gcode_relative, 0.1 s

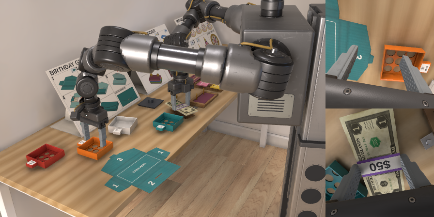R 374 -344 44, 0 0 -100, -68 -73 -1, 65. L 611 92 103, 0 0 -100, 90 -43 0, 70. Base. Camera 147 1102 736, 19 -88 -43, -98 -19 -4

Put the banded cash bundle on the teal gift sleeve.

T1 G91 G1 X2.7 Y15.1 Z9.7 A-0.1 B0.2 C-2.0 S58.7
T2 G91 G1 X0.0 Y0.0 Z0.0 A0.0 B0.0 C0.0 S70.8
